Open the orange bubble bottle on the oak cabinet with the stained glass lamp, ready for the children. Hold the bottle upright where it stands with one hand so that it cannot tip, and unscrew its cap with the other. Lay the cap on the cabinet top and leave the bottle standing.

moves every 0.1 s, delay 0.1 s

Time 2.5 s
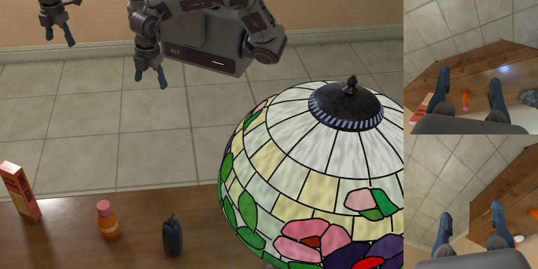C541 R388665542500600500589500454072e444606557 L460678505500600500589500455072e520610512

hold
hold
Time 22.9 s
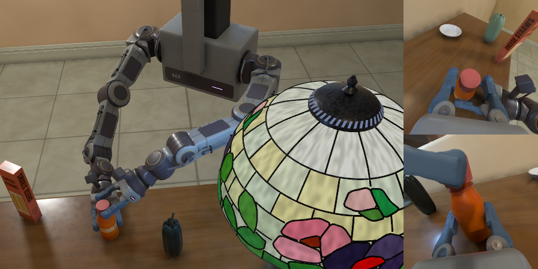C541 R435732420526507404404500474045e425705527 L432714421416546470466500594045e526686474

L500500502501515500500
L500500501
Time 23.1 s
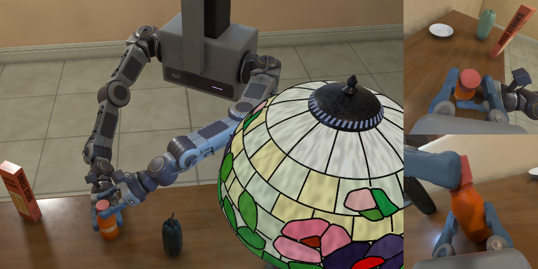C541 R435732420526507404404500473045e425705527 L432714422413545480477500597036e524686475

L499500501500502500500
L499500501500495500500
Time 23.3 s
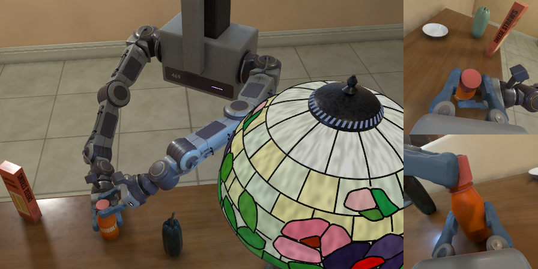C541 R435732420526507404404500473045e425705527 L432714422412546484482500598034e522685476

L500500500500489500500
L500500499500483500492
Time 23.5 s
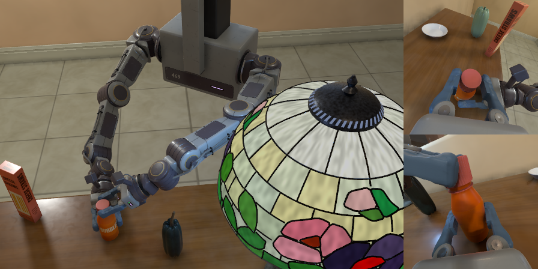C541 R435732420526507404404500474045e425705527 L432714422413546482480500598033e523685475

L501500499500479501500
L501500499500477501500
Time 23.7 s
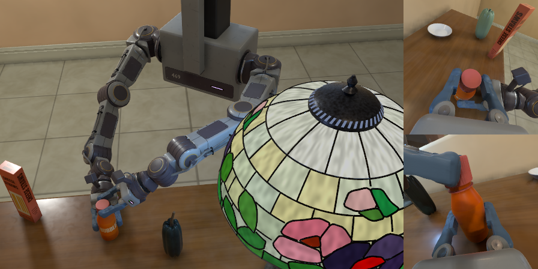C541 R435732420526506404404500474045e425705528 L432714422415546475472500596033e526686474

L501500499500477500500
L501500498500477500500
